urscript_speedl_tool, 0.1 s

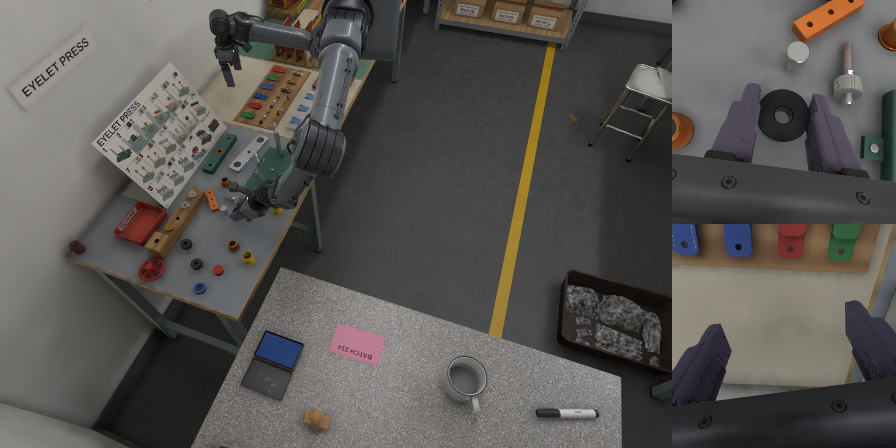R -427 984 1371, 0 100 0, -12 0 -99, 94. L -350 1058 776, -66 71 24, 35 0 94, 39. Base. Camera 1919, -3 83 56, 100 4 0

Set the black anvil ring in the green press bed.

speedl(in_tool([0.000, 0.000, 0.000, 0.00, 0.00, 0.00]), a=5) # right
rq_move(0) # right
speedl(in_tool([-0.047, 0.185, -0.098, 0.00, 0.00, 0.00]), a=5) # left
rq_move(177) # left
set_base([0.000, 0.000, 0.00])
